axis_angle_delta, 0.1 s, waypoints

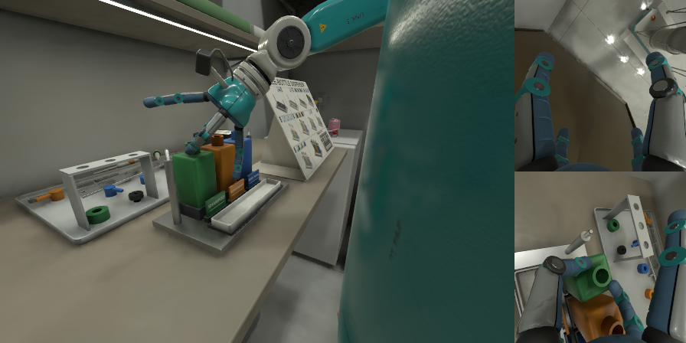R 392 -325 137, 53 47 -71, 64 -77 -2, 33, tips 0 -23 123, 91 0 113, 0 23 123, -91 0 112. L 358 397 277, 0 0 -100, 0 -100 0, 126, tips 0 73 123, 73 0 123, 0 -73 123, -73 0 123. Base. Head -60 20. Camera 123 -80 219, 47 -81 -35, -86 -51 0

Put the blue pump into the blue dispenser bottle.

right position: 0.0 0.1 0.5; rotation: -0.13 -0.60 -0.79 0.5; gripper: 3.3; thumb: 0.0 -0.1 0.0; index: 0.6 0.0 -0.4; middle: 0.0 -0.1 -0.1; ring: -0.3 0.0 -0.3
left position: 0.0 0.0 0.0
base: 0.0 0.0 0.0
head: 0.3 0.1
